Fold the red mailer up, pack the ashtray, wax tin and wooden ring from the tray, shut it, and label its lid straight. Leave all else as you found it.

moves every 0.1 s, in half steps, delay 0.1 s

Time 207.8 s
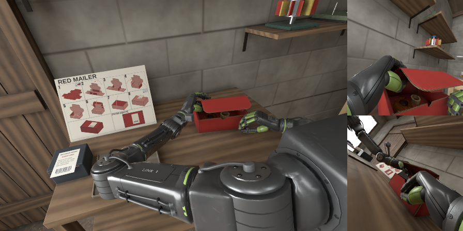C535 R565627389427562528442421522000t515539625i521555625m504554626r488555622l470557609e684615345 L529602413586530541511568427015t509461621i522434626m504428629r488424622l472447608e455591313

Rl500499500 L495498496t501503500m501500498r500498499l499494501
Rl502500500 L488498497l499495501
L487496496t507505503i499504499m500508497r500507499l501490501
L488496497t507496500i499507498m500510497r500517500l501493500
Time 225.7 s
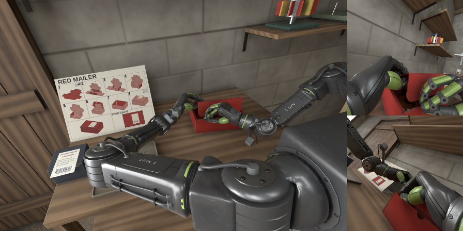C535 R527614395427553544454415527000t514540624i521549625m504549625r487551622l475552609e637574389 L521603414588533534507563423001t507456622i522444625m504436628r488431621l473444609e454583314

R502506494e498500501 L504508493512500501500
R502502492e500504500 L504510493510500501500
R502496492t500503499 L504508493510502501500
R502496492 L504512493510502501500i499511496m500506498l500501500
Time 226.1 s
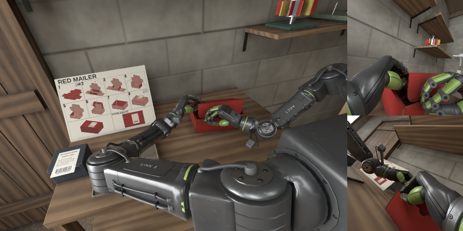C535 R527616394427553543454415527000t514540624i521549625m504549625r487551622l475551609e637574389 L521605413588530537507569428001t508456621i522443625m504436628r488431621l473444609e454587314

R502494492 L504512493510500501500
R504496495 L504510495
hold
hold
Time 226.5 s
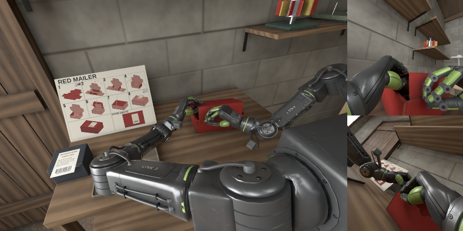C535 R527615392427553543454415527000t514539624i521549625m504549625r487551622l474552609e637574389 L521607412588528539507573432001t508456621i522443625m504436628r488431621l473445609e455589314

hold
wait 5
R505486489499498498500
R508476479497498495500t501504499e506474502
R508474479497498495500e504472501
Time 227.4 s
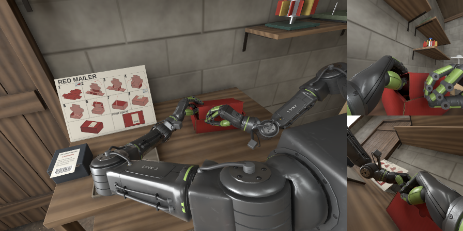C535 R528613391428555542453416527000t514539624i521549625m504549625r487551622l473553609e637572389 L521607412588528539507573432001t508456621i522443625m504436628r488431621l473445609e455589314

R508476488495498495500e506470502
R508464500494498492500e509450498
R509448511493500488500
R512438518492500483500
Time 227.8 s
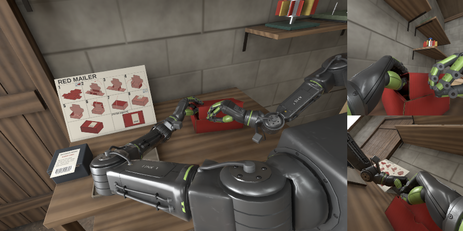C535 R529606391431561539447421530000t514540624i521549625m504549625r487551622l473553609e639561389 L521607412588528539507573432001t508456621i522443625m504436628r488431621l473445609e455589314

R515438521489498480500
R520448532488494476500e531400471
R524464542487490472500e528406466
R525480551486488469500e522422467
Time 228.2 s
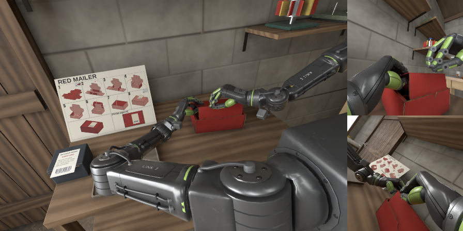C535 R533596397442575531433434534000t514540624i521549625m504549625r487551622l473553609e646542383 L521607412588528539507573432001t508456621i522443625m504436628r488431621l473445609e455589314

R527492551486488469500e510432470
R529496554488486470500e493438471
R525498551488486470500
R523500544488488474500
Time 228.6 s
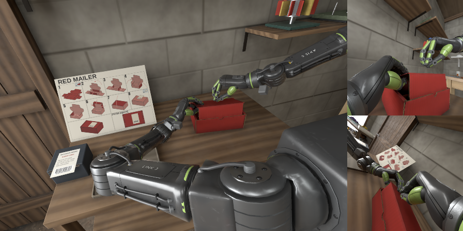C535 R540596409458589517417455532000t514540624i521549625m504549625r487551622l473553609e645528377 L521607412588528539507573432001t508456621i522444625m504436628r488431621l473445609e455589314

R520504533491490479500
R515516514495494486500
R507524498498498493500
R505526491
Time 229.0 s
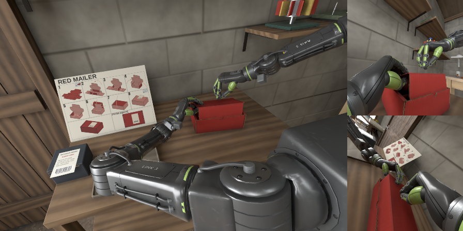C535 R543599412467594511411465530000t514540624i521549625m504549625r487551622l473553609e641525376 L521607412588528539507573432001t508456621i522444625m504436628r488431621l473445609e455589314

R505518491 Lt505483493i499511496r499501500
R504508493
Rt500503499
hold
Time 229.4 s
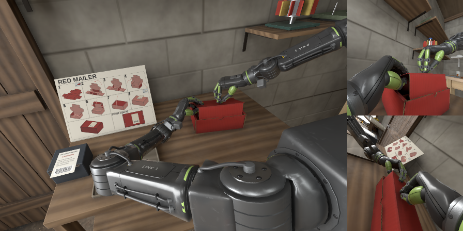C535 R543602411468594511411466530000t514540624i521549625m504549625r487551622l473553609e642527377 L521607412588528539507573432001t508456622i522444625m504436628r487431621l473445609e455589314

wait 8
R502504501
R502508501 Lt504487495i499508497m500504499r500501500
Rt501506497i500500499m500499499 L502498501t502495499i500503499m500501500
Rt502512495i500497498m500498498 L500494500t500501500i500498500m500499500r500499500l500499500
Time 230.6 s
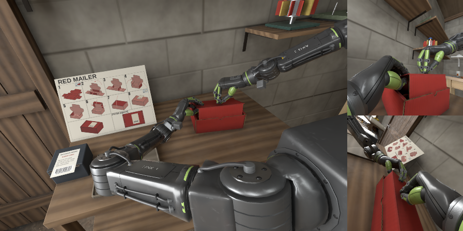C535 R543603411468594511411466530000t514540624i521549625m504549625r487551622l473553609e642528377 L521607412588528538506573432002t507457622i522444625m504436628r487431621l473445609e455589314

Rt502514494i500496497m500497498 L498494499t500502500i500496500m500497500r500497500l500497500
Rt501505499i500501500m500499500 L494496498t501499499i500499500m500499500r500499500l500499500
Rt501502500i500502500m500500501 L487496496t501500499i500498500m500498499r500498500l500498500
L480494497t502505500i500495500m500495499r500495500l500492500
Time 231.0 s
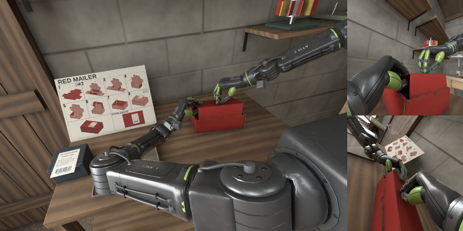C535 R543603412468594511411466530000t514543623i522551626m504550625r487551622l473553609e642528377 L519607412588528538506573432008t506461622i522442625m504434628r487429621l473443609e455588313

Rt501504499i500498499m500498499 L474496497t506510501i500493500m500496498r500493500
Rt502511495i499493497m500496497 L468496495t508511502m500499499r500496500l500493500
Rt502517493i499490496m500494497 L462496494t509510501i499496501m500502499r500501500l500494500
Rt502513494i499493497m501496498 L458496495t504505501i499497501r500504500l500494500
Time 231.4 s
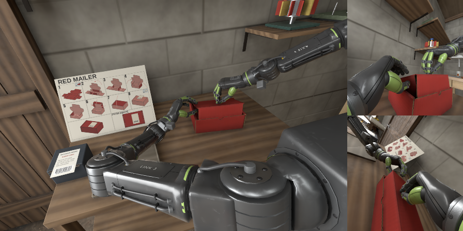C535 R543603411468594511411466530000t514544622i522551625m504550625r487551622l473553609e642528378 L512607412588528538506573432024t514472624i522435625m504432626r487424621l472434609e453586311

Rt500503499i499498500m501499500 L460492495r500507500l500496500
Rt500498500i499500500 L466488495i500499500r500507500
Rm500499500 L482490497t499499500
L496494499
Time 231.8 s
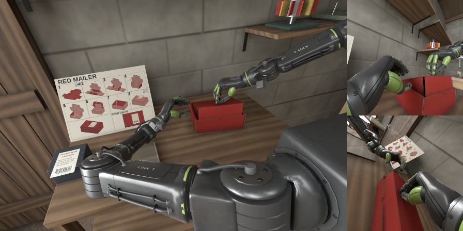C535 R543603411468594511411466530000t514543623i522551626m504550625r487551622l473553609e642528378 L505605411588528538506573432027t515474624i521433626m504432626r487432621l472431609e452584310

hold
Rm500499499
hold
hold
Rt500501500
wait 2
R500508494498500493500 L471488471502492507500
R499518489495502488500 L434478445503482511500e469470423
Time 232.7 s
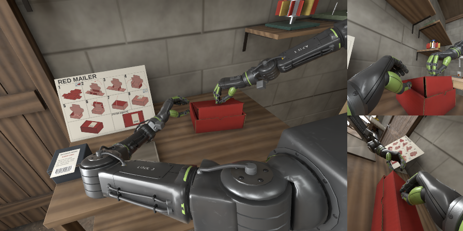C535 R543604411469595510410467530000t514543623i522552625m504550625r487551622l473553609e640527377 L503604409587529540506573432026t515474624i521433626m504432626r487432621l472431609e451584307

R498522485495500486500t500505498i499496498m500498499 L418472430505478514500
R500522485495500486500t501509497i499494498m500497499 L420474430505480514500
R503524490495500486500t501507498i499495498 L423476433505480514500
R502524492495500488500t500500501i500499500m500499500 L424476436505480514500
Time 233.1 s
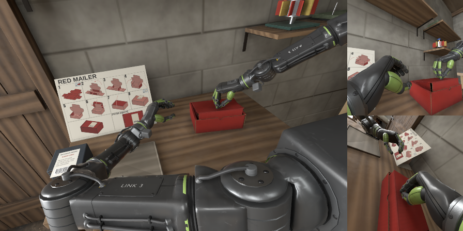C535 R543609409479598507408478532000t513545622i522551625m504551626r487551622l473553609e632523375 L484599395575536555510576436026t515474624i521433626m504433626r487432621l472431609e445577286

R502524492495500488500t500499500m500499499 L424474436505480512500
R502522492497500489500t500499500 L423474433505480512500
R502520492498500491500 L423476433505480514500
R502516494 L423478433505478514500
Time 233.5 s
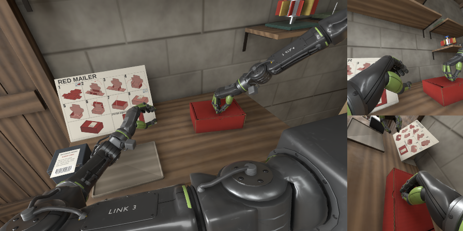C535 R543614407487599504406486532000t513543623i522551625m504551625r487551622l473553609e626522374 L466595381562541567512580441026t515474624i521433626m504433626r487432621l472430609e446571267

R501512496i499498499 L427484432505478514500
R503510497t501503500i499497499m500498500 L428490428505478514500
Rt501507498i499495498m500497499 L429498427505478514500e520486435
R503508497500500500500t502508498 L429506425505478514500
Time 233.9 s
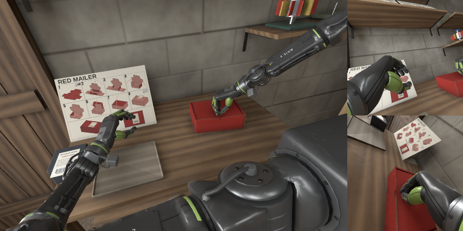C535 R543615407487599505406486532000t513543623i522551625m504551625r487551622l473553609e625522375 L450593366545544578513583446026t515474624i521433626m504433626r487432621l472431609e450566252

R501498498 L431510425505478514500
R502486499499500498500i499495498m501497499 L433510426504478516500
R502476501499500498500 L434508424504478516500
R502470501499500498500t502507498e497482487 L434510422505476514500
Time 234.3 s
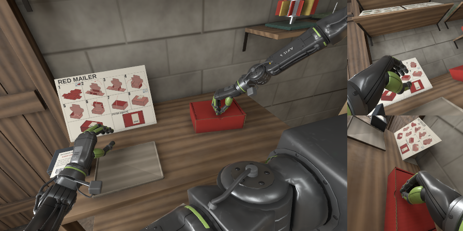C535 R543613407488599504406488532000t513544623i522551625m504551625r487551622l473553609e624520373 L434596350526545585513586451026t515474624i521433626m504433626r487432621l472430609e456563241

R502470501499500498500i499494498e499484487 L434510422505476514500
R504470501e497484487 L433510426504478516500
R502482501501500498500e494488490 L433512428504478516500
Rt502507498 L433514434505478514500
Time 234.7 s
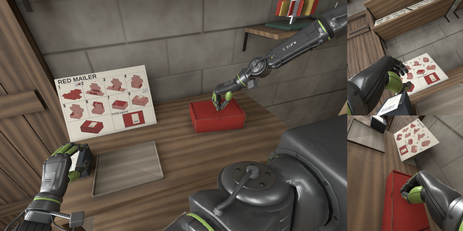C535 R543608407490599504406489532000t513544623i522551626m504551626r487551622l473553609e624517371 L418599334506544590512589456026t515474624i521433626m504433626r487432621l472430609e460563235

Rt502504499i499496499m500498499 L429524449503482511500
Rt501501499i499497499m500499499 L428534468502488509500e477528529
Rt501500499i499498499 L430542491503492505500
L440544508
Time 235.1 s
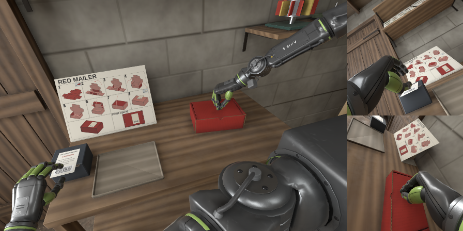C535 R543608407490599504406490532000t513543623i521551626m504551625r487551622l473553609e624517371 L402606326494541591510591459026t515474624i521433626m504433626r487432621l472431609e456568240

Rt501502499i500498499 L463528513
L490508508
L502498501
R505498497m500498500
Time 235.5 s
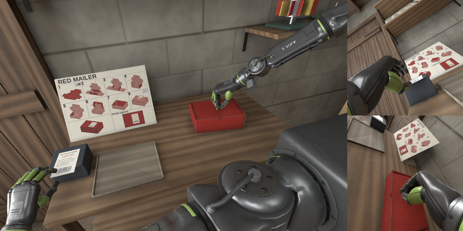C535 R543608407490599504406490532000t513543623i522551625m504551625r487551622l473553609e624517371 L396610327494541591510591460026t515474624i521433626m504433626r487432621l472431609e452570247

hold
hold
Rm500499499
L501498502
hold
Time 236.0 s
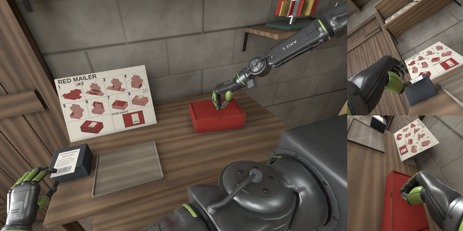C535 R543608407490599504406490532000t513543623i522551625m504550626r487551622l473553609e624517371 L396610327493541591511591460026t515474624i521433626m504433626r487432621l472430609e452570248

hold
hold
R504486516499494498500t501501500i500499500l500501500 L503504511t500499500i500501500m500501500r500501500l500501500
R505474535499488498500t501497501i500503501m500503500r500504500l500504500 L501512525r500502500
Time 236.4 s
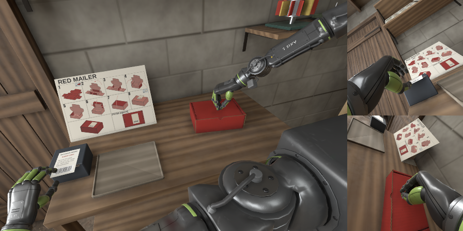C535 R543607408491600503405491531000t513543623i522551626m504550625r487551622l473553609e625518371 L396611328493541591511591460026t515474624i521433626m504433626r487432621l472431609e452570249

R505468543499486496500t501491501i501508500m500508500r500508500l500507500 L499518533t500495499i500503499m500502499
R505470541499486496500i500508500e508520517 L499516533t500497500i500503500m500503500r500503500l500503500e484500541
R504470538499486496500t500490500i500510499m500510500r500509500l499509500e511528522 L501512525t500497499i500503499m500502499e488498536
R507468541499488496500t500495500i499506500m500505500r500505500l500506500e508532523 L503510519t500498500i500503500m500504500r500504500l500504500
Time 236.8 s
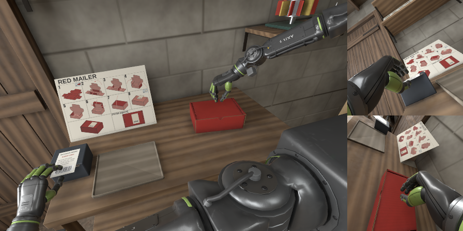C535 R544601417494600501402494521010t514534624i522559626m504559625r487559622l473560609e627522375 L396615335494541591511591459019t515470624i521436625m504435625r487435621l472433609e449570256

R507468541499488496500t500493500i499507500m500507500r500507500l500508500e500532521 L502504515i500501500m500501500
R506468539499486496500t501495501i499505500m500506500r500506500l500506500e496534522 L501502511t500495499i500502500m500501500r500504500l500505500
R506470539501486496500t501494501i500505500m500506500r500506500l500506500e490536520 Lt500498500i500504500m500505500r500504500l500506500
R505468541501486496500t501495500i500505500m500505500r500505500l500505500e485538519 L502498501498500499500t500498501r500504500l500506500
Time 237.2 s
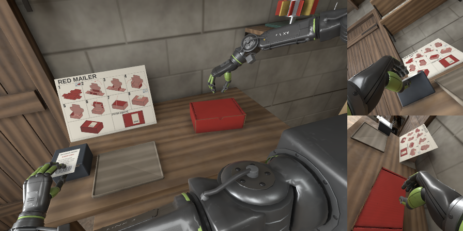C535 R545594426497600501401497511024t515527625i521567625m504567625r487567622l473569609e627529379 L395616338494541591511591460013t515466623i521439625m504438625r487440621l472438609e448571259

R506470539499486496500t500495500i500505500m500505500r500505500l500505500e476540518 L502490501494500498500t500499501i500504500m500505500r500505500l500506500
R507470535499488498500i500503500r500503500e470538519 L501482502492500498500t500497501i500504500m500505500r500505500l500506500
R507482521499492498500 L503474505488500497500t500496500i500504500m500505500r500505500l501505500
L502464507485500496500t500495500i500504500m500505500r500505500
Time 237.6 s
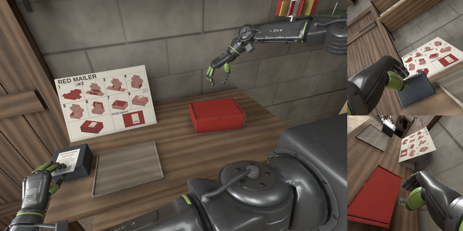C535 R546589434500600499400500502034t515522624i521571625m504571625r487572622l473574609e622537383 L395614339495547588512588454005t515464625i521444625m504445625r487446621l472446610e449570255

R502498499 L499456510483500495500t500495500i500504500m500505500
R502498499 L498454514482498497500t500495500i500504500
L496452515488498499500t500497500i500502500m500501500r500503500l500501500
L497452518494500498500t500494498i500502499m500501499r500503500l500503500
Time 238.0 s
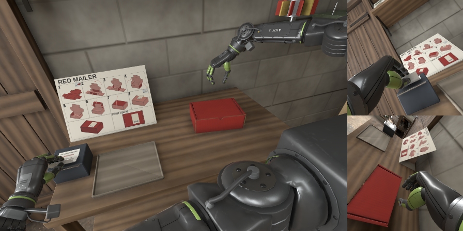C535 R546589434500600499400500502034t515522624i521571625m504572625r487572622l473574609e622537383 L395605341495557582515582444000t515462625i521446626m504448626r487449622l473447609e452567249

L497456518t501490496i499504498m501503498
L498456516504500501500t501490496
L499456510510500503500t501490496i499506498m500504498r500502500l500502500
L500456506512500503500i500506498
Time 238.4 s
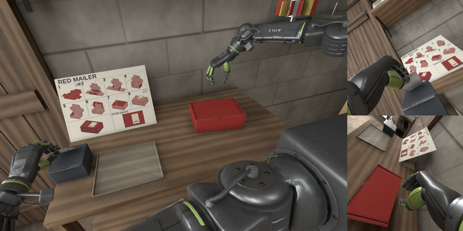C535 R546589434500600499400500502034t515522624i521571625m504572625r487572622l473574609e622537383 L393596345495555583515583446000t515459624i520447625m504448625r487452622l473450610e452566249

L501470502508500502500
L504488501504500501500
hold
Lt500491497
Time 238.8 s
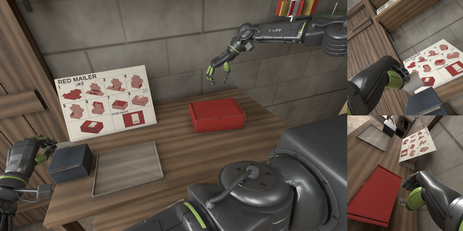C535 R546589434500600500400500502034t515522624i521571625m504572625r487572622l473574609e622537383 L393592346495552585514585449000t515459624i521447625m503449625r487453622l472451610e452566248

L506496500
L534494505504500501500
L563492511508500502500
L581492516508500502500
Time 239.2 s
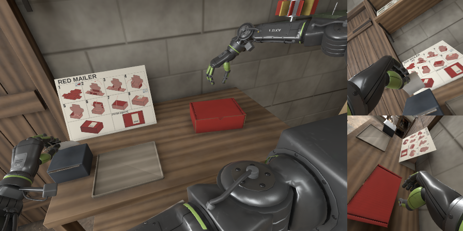C535 R545589434500600499400500502034t515522624i521571625m504572625r487572622l473574609e622537383 L400592347495550586513586451000t515459624i521447625m503449625r487453622l472451610e454566245

L587490524508502502500
L590494533508504502500
L592496542506504502500
L593496546504504501500
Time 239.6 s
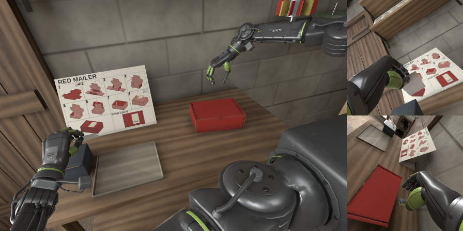C535 R546589434500600499400500502034t515522624i521571625m504572625r487572622l473574609e622537383 L419591354495546589512589455000t515459624i521448625m503449625r487453622l472451610e456567240

L594496549502506501500
L594496549502508501500
L596496551502506501500
L594496551501506502500e488522522
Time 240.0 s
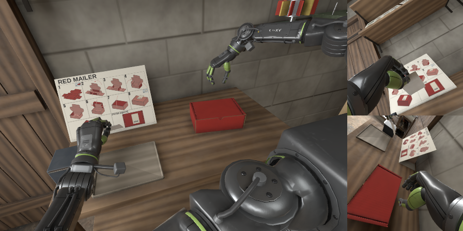C535 R546589434500600499400500502034t515522624i521571625m504572625r487572622l473574609e622537383 L438591366499544590510589456000t515459624i521448625m503449625r487453622l472451610e455571242

L596496551501506502500
L593496548504506501500
L594496551504506501500
L594498551502506501500
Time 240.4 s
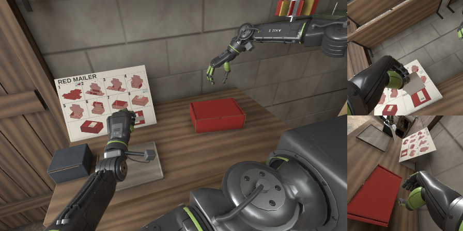C535 R546589434500600500400500502034t515522624i521571625m504572625r487572622l473574609e622537383 L459590377503543590507590457000t515459624i521448625m503449625r487453622l472451610e451572252

L594498551502506501500
L594496549502504501500
L593496548502504501500e480484594
L591498546501504502500e486480602
